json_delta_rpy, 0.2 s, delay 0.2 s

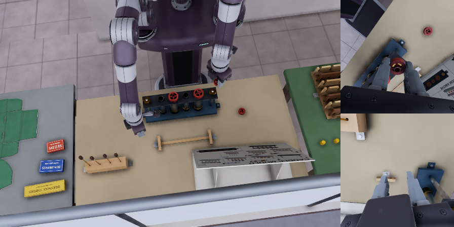R 460 -252 925, 0 1 -100, -97 -26 0, 39. L 322 103 1016, 0 2 -100, 86 52 1, 30. Base. Camera 951 -106 2162, -40 0 -91, 11 99 -5

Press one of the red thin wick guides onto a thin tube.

{"right": {"position": {"x": 0.6, "y": -0.1, "z": -0.3}}, "left": {"position": {"x": 8.1, "y": -45.5, "z": -8.9}, "grip": 0.21}}
